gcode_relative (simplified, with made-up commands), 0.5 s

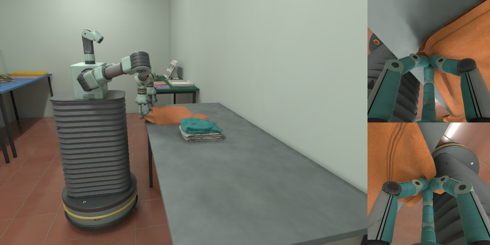R 345 -154 41, 0 0 -100, -100 -3 0, 0, tips 0 -9 143, 7 4 143, -7 2 143. L 415 145 34, 0 0 -100, 100 2 0, 1, tips 0 10 144, 7 -3 143, -7 -4 143. Base. Camera 307 -1566 473, 21 92 -32, 98 -21 2

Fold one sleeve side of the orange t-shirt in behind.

T1 G91 G1 X6.2 Y0.2 Z7.8 A0.0 B0.0 C0.0 S13.6
T2 G91 G1 X1.0 Y-0.5 Z2.7 A0.1 B1.3 C0.2 S13.3
